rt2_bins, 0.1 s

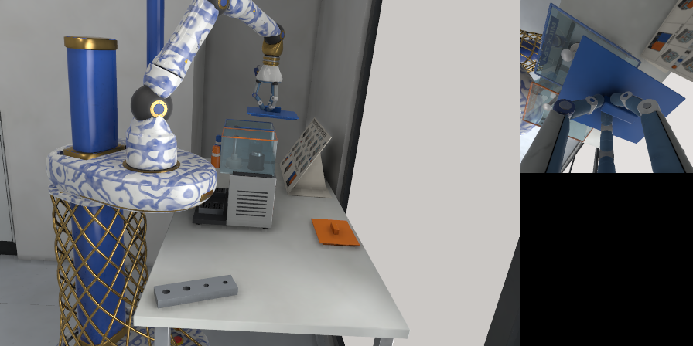R 182 469 1106, -1 0 -100, 87 49 -1, 14, tips 0 -13 146, 13 8 146, -15 9 146. Base. Camera 815 -859 1349, -41 85 -32, 89 46 9

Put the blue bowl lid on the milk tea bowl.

0 123 126 126 127 126 128 255 128 128 128 128 128 128 128 128 128 128 128 128
